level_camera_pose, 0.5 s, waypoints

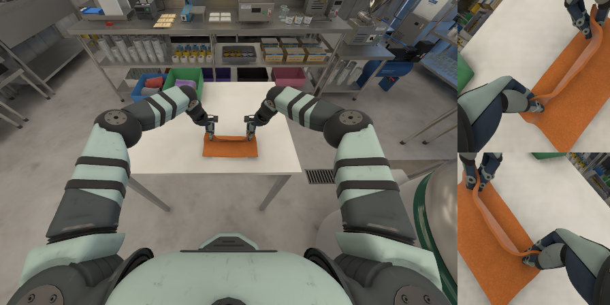R 97 568 466, -14 90 -42, -21 38 90, 0, tips 13 31 106, 18 42 105, 3 41 106, -10 38 102. L -80 568 467, 12 90 -42, -22 -39 -89, 0, tips 10 -32 106, 14 -44 106, 1 -44 107, -11 -38 102. Base. Head 0 56. Camera 1410, 0 83 56, 100 0 0
R524642367486590458479538590000t500500500i500500500m500500500r500500500 L480642367512590458478461411000t500500500i500500500m500500500r500500500 B500500500 E500500

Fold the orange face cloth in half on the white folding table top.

R524644368488590458479539590000t502522491i498486494m500494496r500501500 L480644368511590457478460411000t504473490i502515495m503510495
